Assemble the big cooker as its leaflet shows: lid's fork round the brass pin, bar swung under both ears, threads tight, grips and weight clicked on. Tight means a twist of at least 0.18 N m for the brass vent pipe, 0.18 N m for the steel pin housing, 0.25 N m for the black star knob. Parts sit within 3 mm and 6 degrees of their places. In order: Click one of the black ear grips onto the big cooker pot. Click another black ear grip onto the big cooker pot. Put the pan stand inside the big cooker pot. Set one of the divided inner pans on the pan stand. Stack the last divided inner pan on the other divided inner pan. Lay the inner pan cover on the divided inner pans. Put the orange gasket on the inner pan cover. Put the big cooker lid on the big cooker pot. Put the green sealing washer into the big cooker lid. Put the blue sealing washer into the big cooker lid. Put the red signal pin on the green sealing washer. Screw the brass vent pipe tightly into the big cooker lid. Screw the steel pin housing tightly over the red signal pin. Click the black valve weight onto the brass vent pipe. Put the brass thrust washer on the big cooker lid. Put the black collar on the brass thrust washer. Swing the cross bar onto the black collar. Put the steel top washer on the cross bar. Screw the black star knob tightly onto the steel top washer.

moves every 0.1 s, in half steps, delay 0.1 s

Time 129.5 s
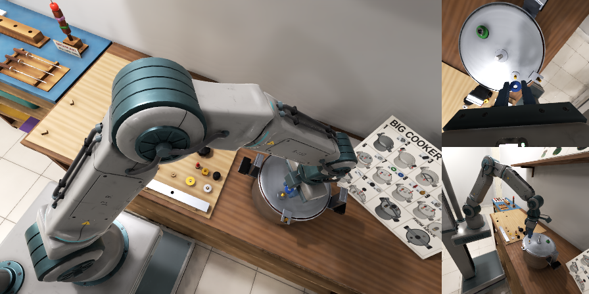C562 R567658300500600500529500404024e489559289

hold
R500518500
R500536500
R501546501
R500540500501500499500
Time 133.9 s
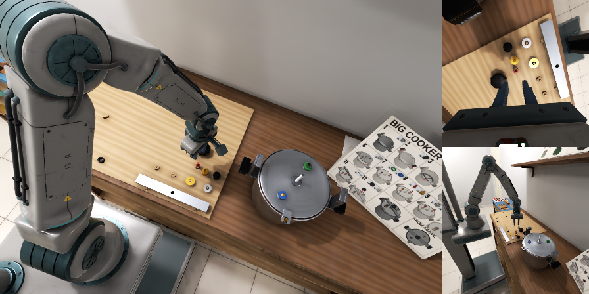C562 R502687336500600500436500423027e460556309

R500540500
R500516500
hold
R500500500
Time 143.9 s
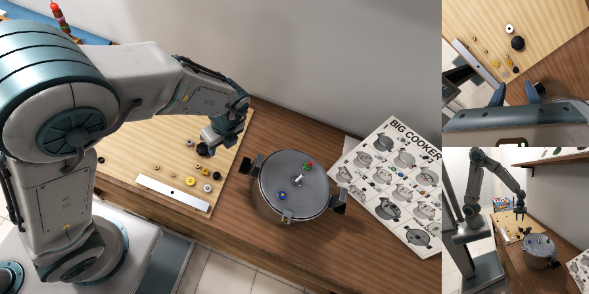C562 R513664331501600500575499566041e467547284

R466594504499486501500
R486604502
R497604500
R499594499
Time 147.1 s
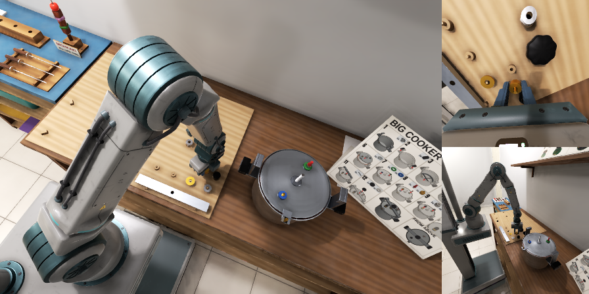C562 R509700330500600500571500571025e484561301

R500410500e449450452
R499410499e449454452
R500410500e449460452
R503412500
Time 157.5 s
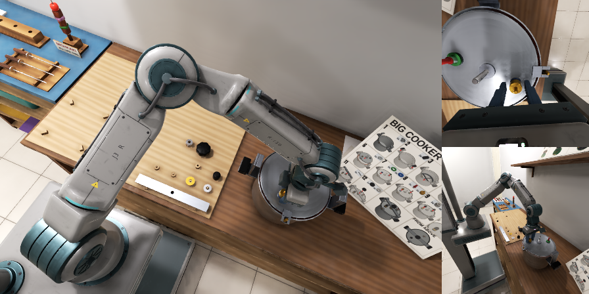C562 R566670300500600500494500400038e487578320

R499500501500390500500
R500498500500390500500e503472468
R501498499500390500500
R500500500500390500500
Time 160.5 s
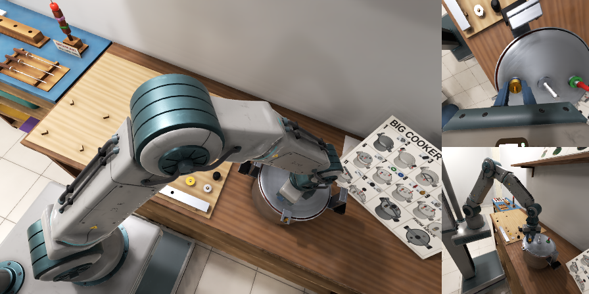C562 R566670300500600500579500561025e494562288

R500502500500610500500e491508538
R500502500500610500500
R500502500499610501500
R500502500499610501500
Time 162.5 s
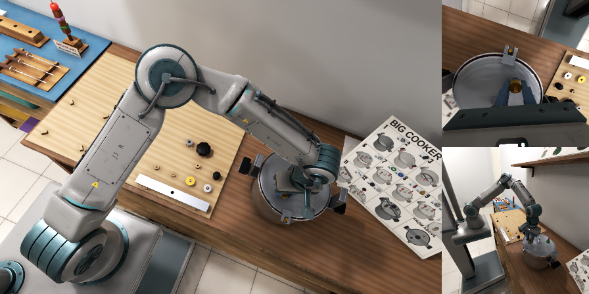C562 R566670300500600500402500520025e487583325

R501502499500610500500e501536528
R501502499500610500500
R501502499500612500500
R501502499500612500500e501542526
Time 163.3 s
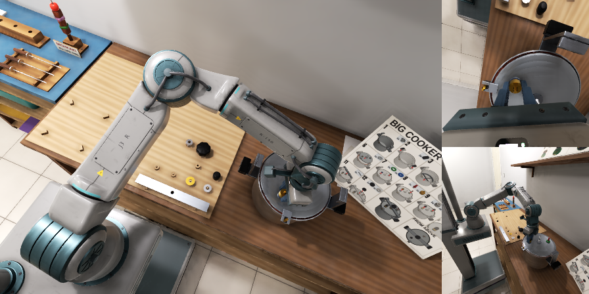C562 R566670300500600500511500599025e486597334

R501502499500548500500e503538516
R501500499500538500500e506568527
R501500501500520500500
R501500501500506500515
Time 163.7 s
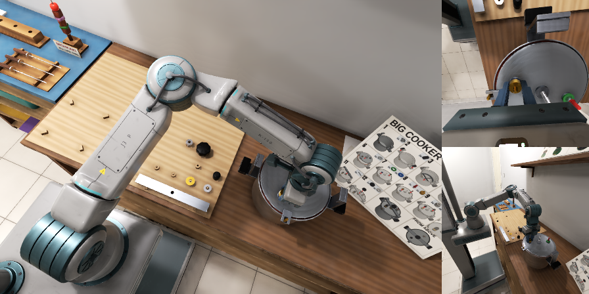C562 R566670300500600500541500591025e487606338

R503500500500500500513
hold
hold
R499500499500478500500e500500500
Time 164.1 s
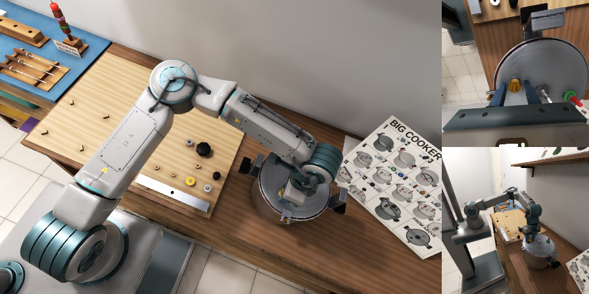C562 R567670300500600500541500591038e487606338

R499498499500434500500
R500498500500400500500e499480493
R500498500500388500500
R500500500500386500500e496472490
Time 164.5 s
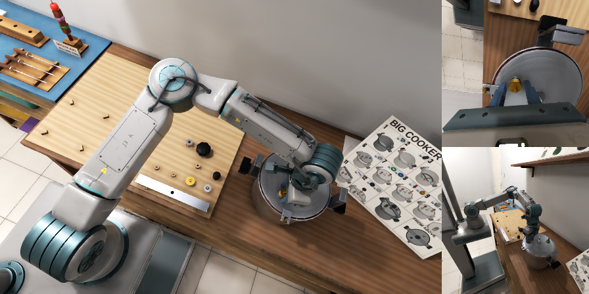C562 R566670300500600500492500600038e487602336

R499500501500384500500
R500500500501384499500e496470487
R500500500501384499500
R499500499500384500500
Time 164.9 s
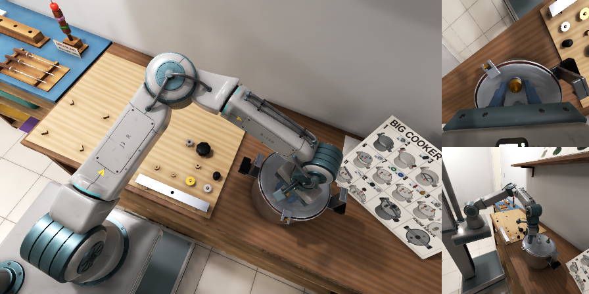C562 R566670300500600500420500560038e487595333

R499498499500386500500e498468483
R500498500500386500500
R500500500500384500500
R500500500501384499500e500466476
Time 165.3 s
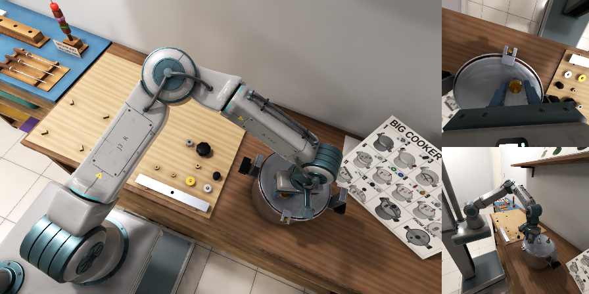C562 R566670300499600500402499481038e487588329

R500500500501386499500
R500500500500386500500
R500498500500384500500e502468472
R500498500500384500500
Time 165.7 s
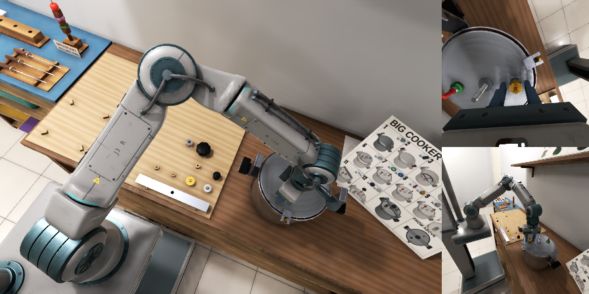C562 R566670300500600500448500414038e487581323

R499500501500386500500
R500500500500386500500e502470466
R499500499500384500500
R500500500500384500500
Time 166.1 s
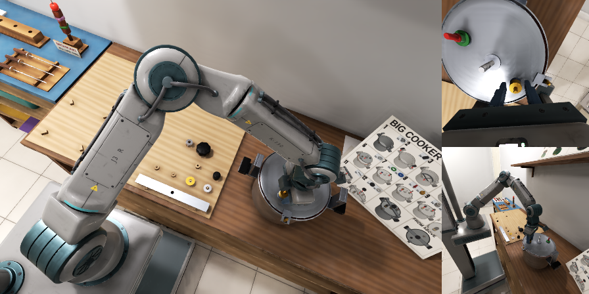C562 R566670300500600500529500404038e488575316

R500500500501386499500e506474465
R500500500501386499500
R499500501500384500500
R499498499500384500500e508480464
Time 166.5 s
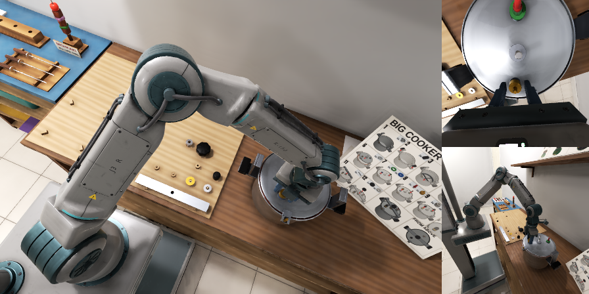C562 R566670300500600500591500458038e489569308

R500498497500386500500
R500500500500386500500
R500500500500386500500
R500500500501384499500e507486466
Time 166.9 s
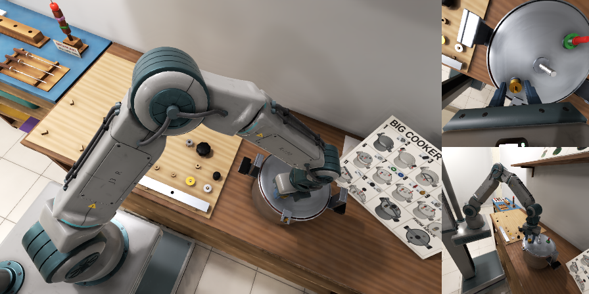C562 R566670300500600500592500539038e491565300

R500500500501384499500
R500500500500406500500
R500500500500450500500
R500500500500486500462
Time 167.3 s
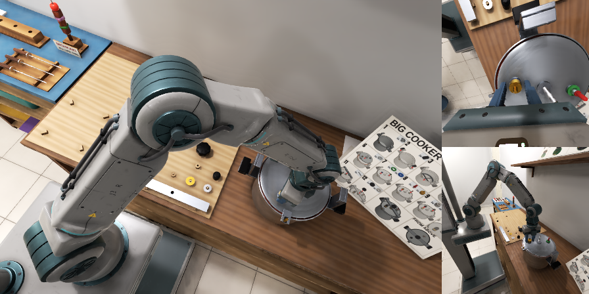C562 R566670300500600500543500590038e492563294

hold
hold
hold
hold
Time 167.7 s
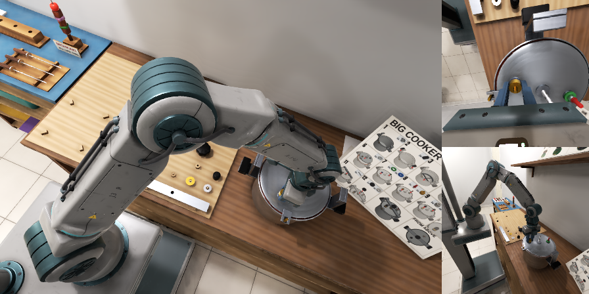C562 R566670300500600500541500591025e492563294

hold
R500500500500546500500
R500502500500592500500
R500502500500612500500e492516539
R500502500500614500500
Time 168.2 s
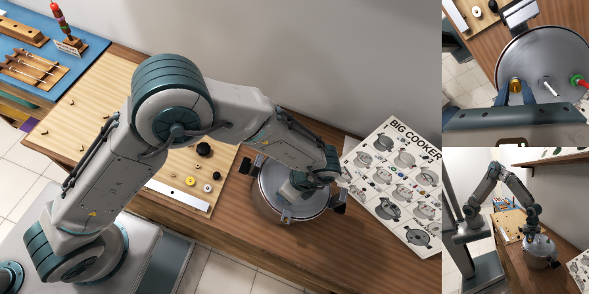C562 R566670300500600500581500558025e491565299

R500502500500614500500
R500502500500614500500
R500502500499614501500e493522544
R500502500499614501500
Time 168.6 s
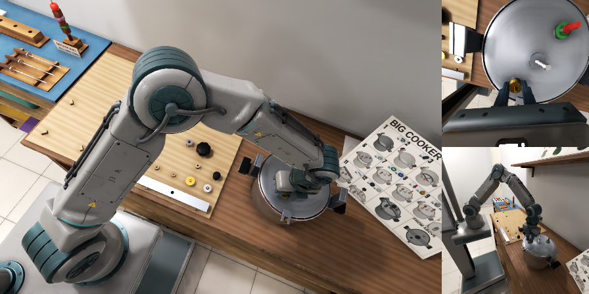C562 R566670300500600500598500479025e489568307

R500502500499614501500
R500502500500614500500e495528539
R500502500500614500500
R500502500499614501500
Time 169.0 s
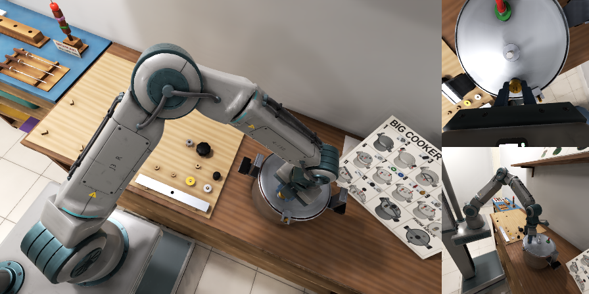C562 R566670300500600500551500414025e488573315

R501502499499614501500e498534540
R501502499500614500500
R501502499500614500500
R501502499500614500500e498536534
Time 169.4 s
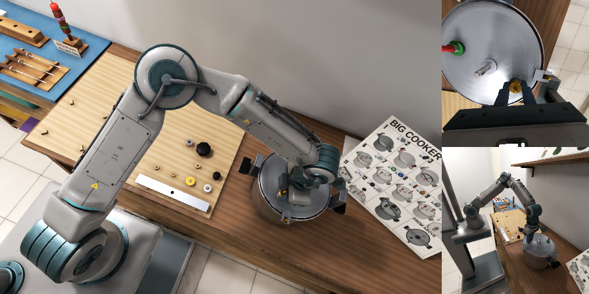C562 R566670300500600500471500404025e487580322

R501502499500614500500
R501502499499614501500
R501502499499614501500e500540530
R501502499499614501500
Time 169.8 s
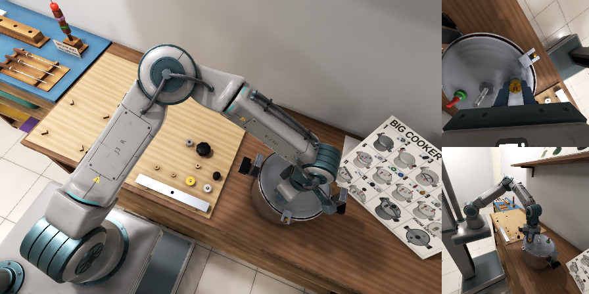C562 R566670300500600500410500457025e487587328

R500502500499614501500
R500502500500614500500e502536523
R500502500500614500500
R500502500499614501500e503538519
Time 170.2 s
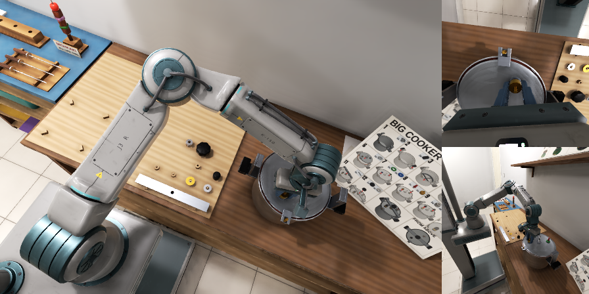C562 R566670300500600500407500537025e486594333

R501500499499614501500
R500500500501614501500e503536516
R500500500500614500500
R500500500500606500500
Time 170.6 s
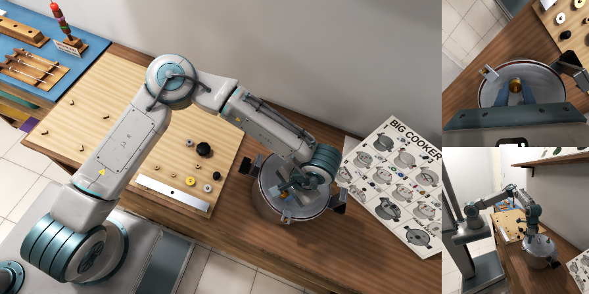C562 R566671300500600500464500593025e487601336

R500500500500568500500
hold
R500500500501508501500
hold
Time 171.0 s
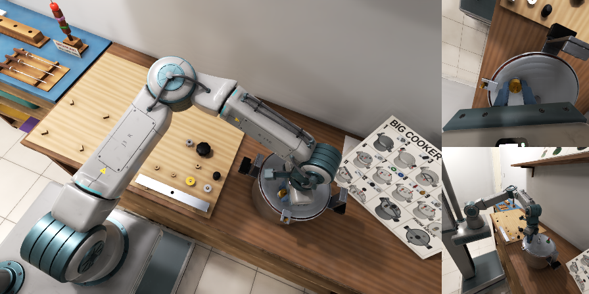C562 R566671300500600500492500600026e487603337

hold
R500500500500532500500e503516506
R500500500500558500500
R500500500500546500500
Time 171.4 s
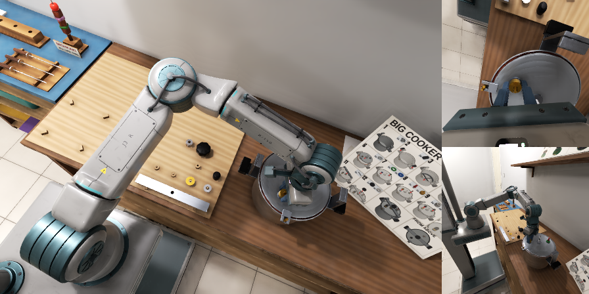C562 R566671300500600500512500599027e487605338

R500500500500520500500
hold
hold
R500500500500500500514
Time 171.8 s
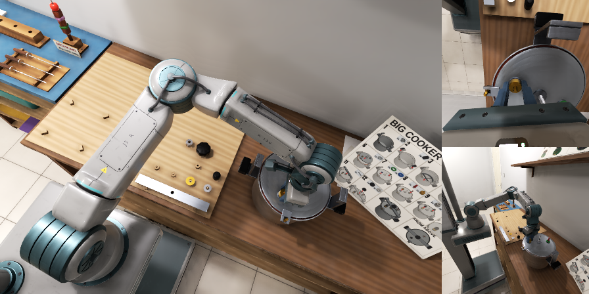C562 R566671300500600500521500598026e487605338

R500500500500500500512
hold
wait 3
R499476501
R496452504500498500500
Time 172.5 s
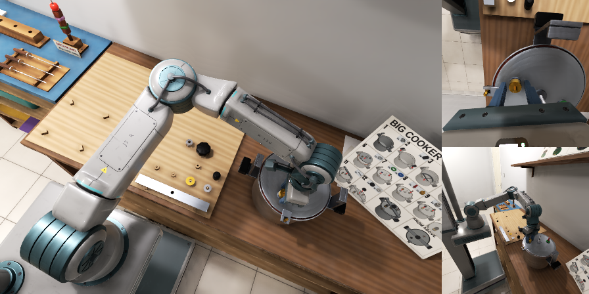C562 R566670300500600500521500598038e487604338

R484438512500492500500e479470500
R472440523500480500500e464466505
R463456531500456500500e454466509
R459474532500434500504e451466509
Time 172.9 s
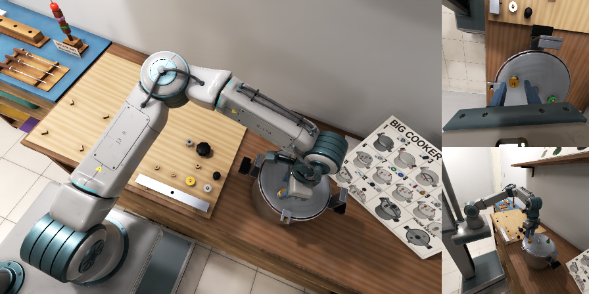C562 R562658303500600500510500599038e480597338

R453490537500424500500e446470511
R448498544500422500497e438472512
R444504548500422500500
R441506548500422500500
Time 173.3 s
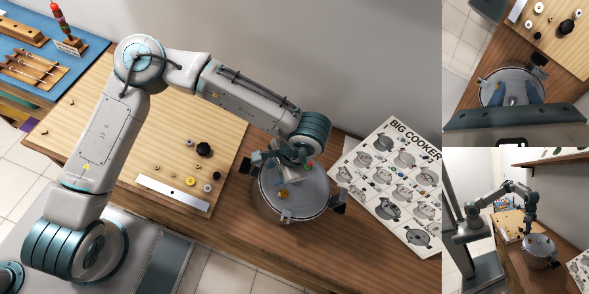C562 R552656312500600500457500590039e467591341

R441508548500422500500
R439508546500422500500e435474499
R441508548500422500500e436476498
R441508548499422501500e438474494
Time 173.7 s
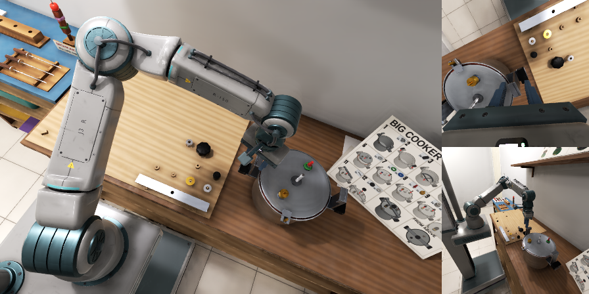C562 R540658321500600500415500552039e453585341

R441506548500422500500e441470488
R441508548500422500500
R441508548500422500500
R441506548500422500504
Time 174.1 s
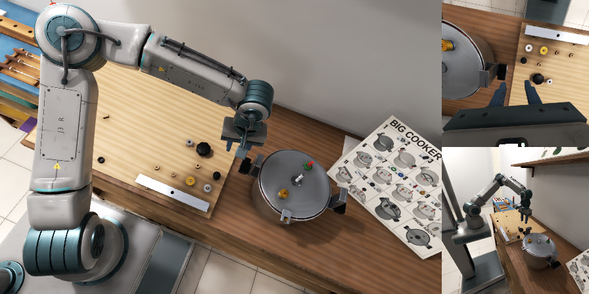C562 R527659332500600500400500498039e440578337

R442506546501422501500e453474478
R442506546500422500497
R441508548500422500500
R441508548500422500500
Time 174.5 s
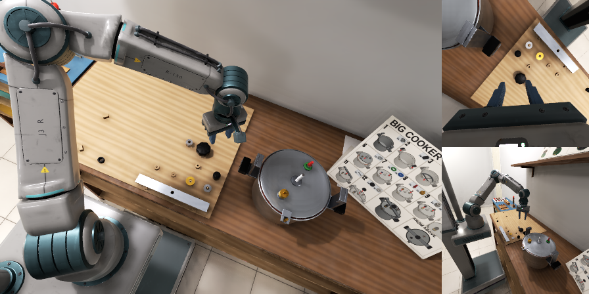C562 R515661342501600500417500444040e430573332

R444508548500422500500
R445510547500422500500e474482477
R448516544500422500500e481486482
R453524537500426500500e489488488
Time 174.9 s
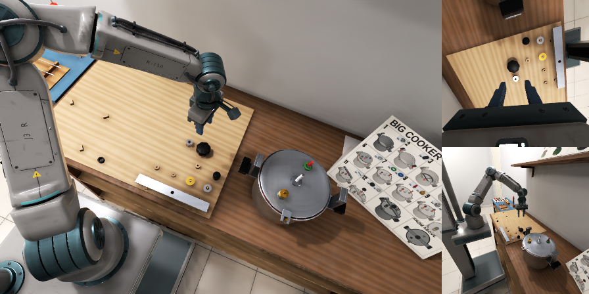C562 R502663352501600500461500408040e425568327

R460542533501438501500e496498498
R464562529501454501500
R475584520500476500500
R485596511
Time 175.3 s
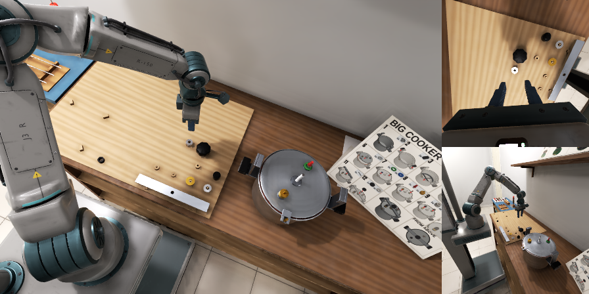C562 R494673358500600500501500400040e425571329

R496598504
R500588503e518546541
R500564500
R499540499
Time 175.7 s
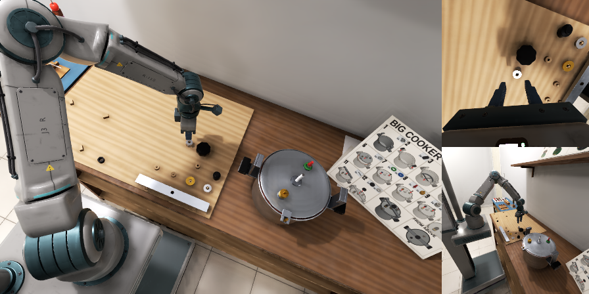C562 R493693359500600500502500400040e428580337

R501516499
R501506499
hold
hold
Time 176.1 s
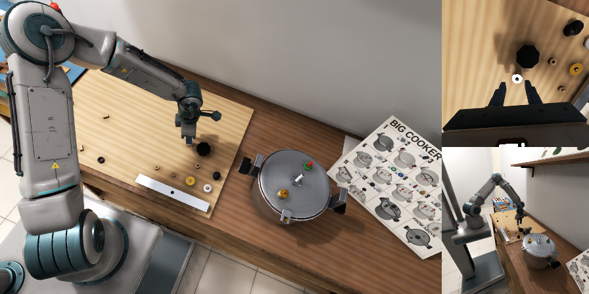C562 R493697359500600500502500400040e429581338

hold
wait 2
R500514497
R502530493
R502544493
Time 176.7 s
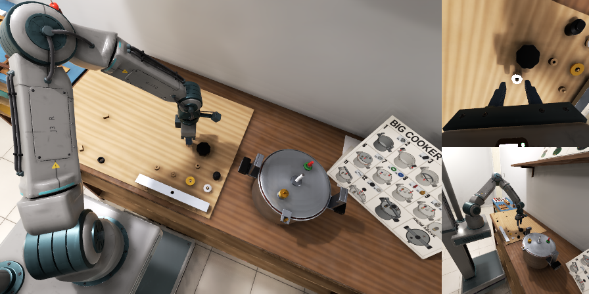C562 R493700359500600500502500400040e430582339

R502548496
R500538497
R501524499
R500512500
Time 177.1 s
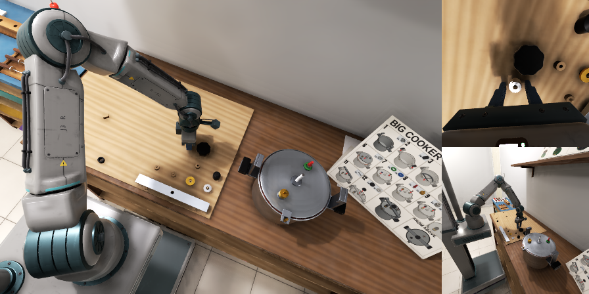C562 R493708358500600500502500400040e433586342

hold
hold
R500500500500500500460
hold
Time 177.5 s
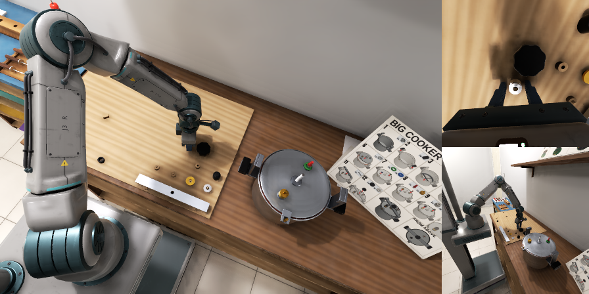C562 R493708358500600500502500400035e434586343

hold
hold
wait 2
R500476500e486490494
R500452500
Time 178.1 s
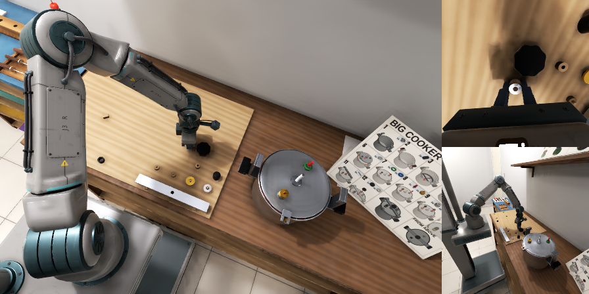C562 R493707358500600500502500400025e433586342

R500428500
R501418499
R500412500
R501410499e475460463
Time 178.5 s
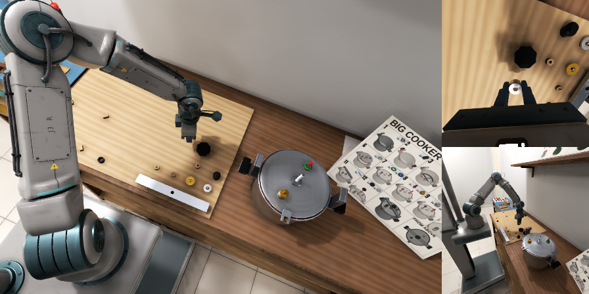C562 R493690358500600500502500400025e428576335

R514412495
R525418491499496501500
R539434487499472501500
R549450483500446500500
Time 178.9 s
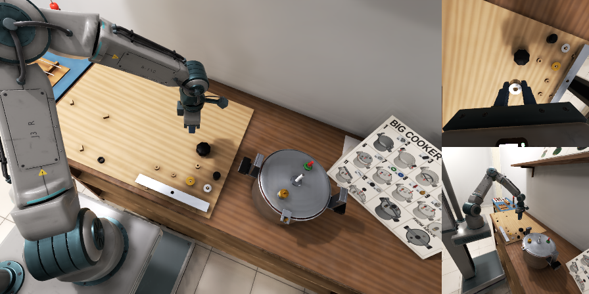C562 R498673356500600500510500400025e429569328

R559464479500430500500e552472477
R568470477500426500500e559480482
R575478473500424500500e568484482
R579480472501422499500e572486481
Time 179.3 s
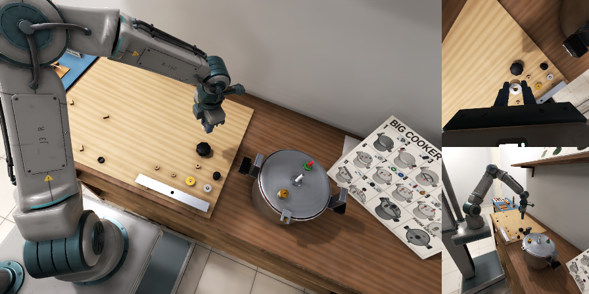C562 R512667352500600500559500419025e441564324

R582482472501422499500e572490481
R582482472500422500500e570496483
R582482472500422500500e569500481
R581482470501422499500e568500480
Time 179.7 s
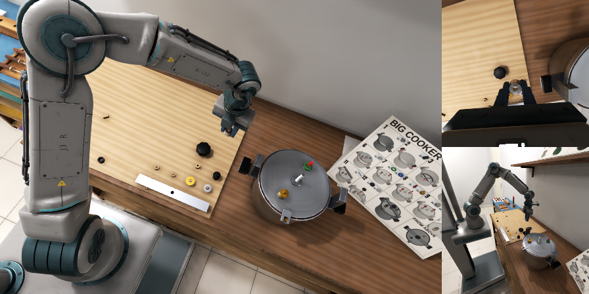C562 R529663346500600500593500464025e456562320

R581482470501422499500e566502478
R582482472500422500500e568506480
R584482470500422500500e566510478
R582482472501422499500e563512478
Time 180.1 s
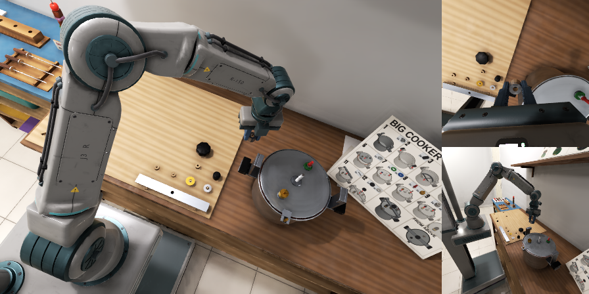C562 R547659340500600500598500520025e470564315

R581482470501422499500
R581482470500422500500
R584482470500422500500
R582482472501422499500
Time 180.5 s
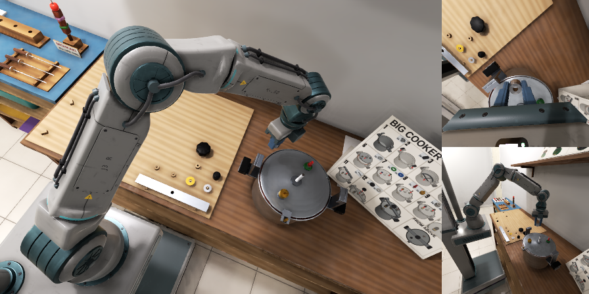C562 R564656333499600500572501569025e484567310

R579482472501422499500
R577484472501424499500e561532478
R569490475500424500500
R561496481500428500500
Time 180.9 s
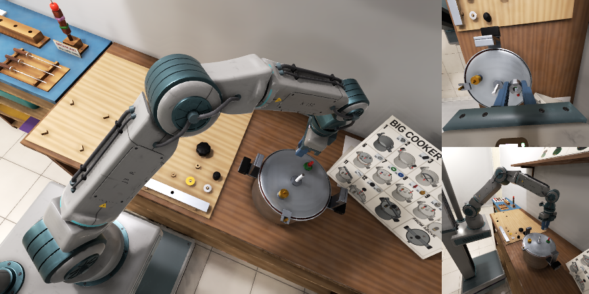C562 R580653328500600500524500597025e497574305

R553504482501444499500
R546514483501466499500
R529522490500484500500
R513522496
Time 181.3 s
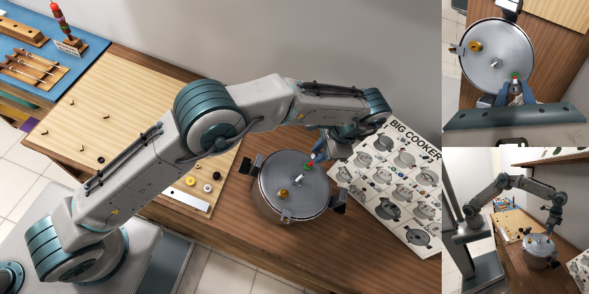C562 R589655324500600500495500600025e506581301

R503512500
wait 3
R500500500
hold
hold
